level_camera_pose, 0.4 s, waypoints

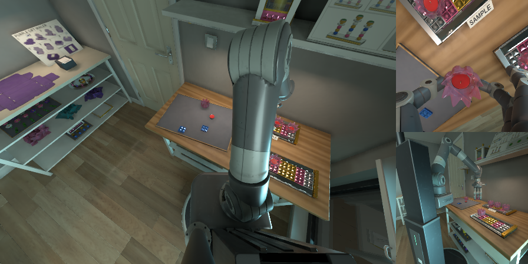R 357 666 465, 0 100 1, 33 1 -94, 59, tips 0 -42 169, 30 95 176, 0 39 169, -30 94 176. Camera 824, 0 85 53, 100 0 0
R589667366500600501533501406059t500500500i500500500m500500500r500500500

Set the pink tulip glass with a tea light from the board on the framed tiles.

R605666347500600500521500402044t500508498m500487497
